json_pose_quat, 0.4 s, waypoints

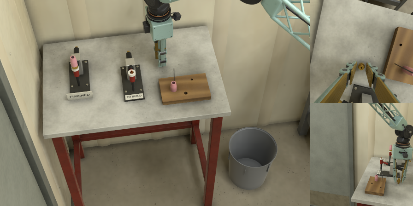R 806 641 43, 0 0 -100, -99 -12 0, 34. Camera -609 799 1593, 61 -5 -79, -13 -99 -3
{"arm": {"position": [0.806, 0.641, 0.043], "rotation": [0.000, -0.748, 0.664, -0.002], "gripper": 0.034}}

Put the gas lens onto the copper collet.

{"arm": {"gripper": 0.015}}
